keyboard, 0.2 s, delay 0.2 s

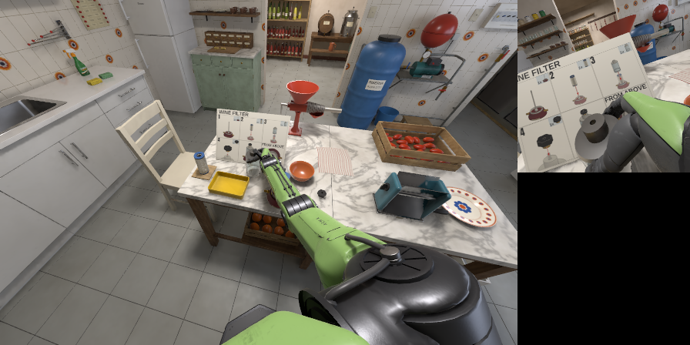R -25 638 700, -64 62 45, 58 2 81, 78, tips 15 1 125, 24 94 126, 6 94 125, -10 43 56. Base. Camera 1566, 0 74 68, 100 0 0

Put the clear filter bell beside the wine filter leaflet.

> x15
